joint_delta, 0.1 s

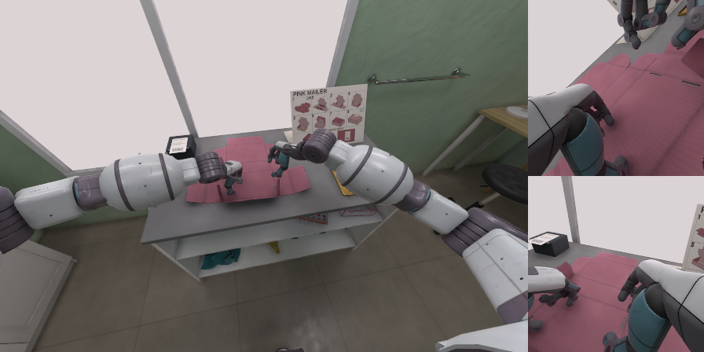R joints 62 48 -47 112 47 -58 57, 711 -115 100, -2 45 -89, 100 5 0, 39, tips 22 18 144, 22 99 145, 8 54 93. L joints 93 41 -93 107 36 -56 61, 707 45 14, 0 0 -100, -93 36 0, 38, tips 22 -18 143, 22 -99 145, 8 -54 93. Torso joints 459. Base. Head -8 49. Camera 200 -11 635, 66 -9 -75, -14 -99 0

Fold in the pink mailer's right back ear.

R509498495487516504475497t501503494i501496494m500500499 L489496494487493509502499t503500501i499502501m500500500 T499 B500500500
